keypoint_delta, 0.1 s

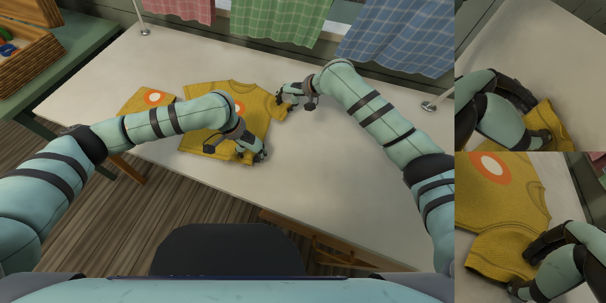R 201 497 450, -1 100 1, -65 -1 76, 31, tips 13 17 105, 18 61 105, 4 61 105. L 65 498 249, 0 100 1, -98 0 21, 31, tips 12 -18 104, 18 -63 105, 4 -61 105. Base. Head 0 54. Camera 1350, 0 88 47, 100 0 0

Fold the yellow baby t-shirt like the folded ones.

R499503501494499508510500490t501511498i500495499m500497499 L499503501513500497487500503t501488499i500508499m500503499 B500500500 E500499
